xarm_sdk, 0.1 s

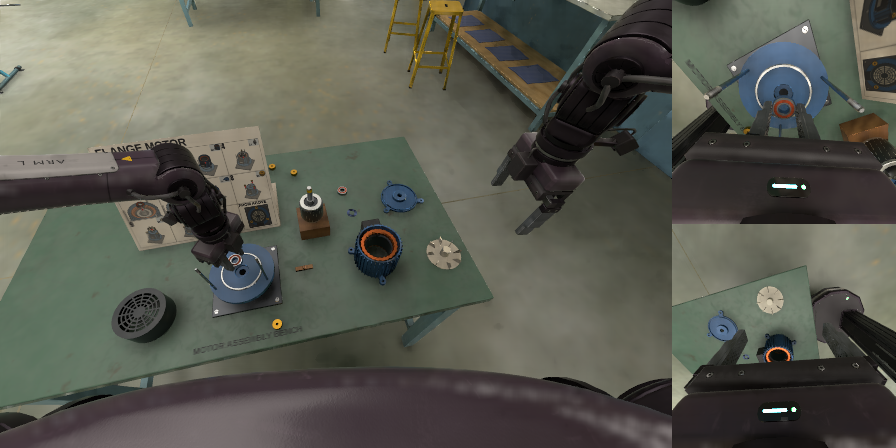R 439 -350 1083, -1 0 -100, -100 0 1, 110. L 431 235 903, 0 0 -100, 94 -34 0, 34. Base. Camera 129 -3 1479, 57 -2 -82, -3 -100 0
right.set_servo_cartesian([439.5, -349.6, 1082.7, 179.7, -0.1, -90.0])
right.set_gripper_position(850)
left.set_servo_cartesian([431.3, 234.5, 903.3, -179.8, 0.2, 70.2])
left.set_gripper_position(262)
base.move(0.0, 0.0, 0.0)

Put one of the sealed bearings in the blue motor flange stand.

right.set_servo_cartesian([438.3, -349.7, 1083.0, 179.8, -0.1, -90.0])
left.set_servo_cartesian([430.2, 234.3, 893.8, -180.0, 0.1, 70.3])
left.set_gripper_position(223)
base.move(-0.1, 0.0, 0.0)
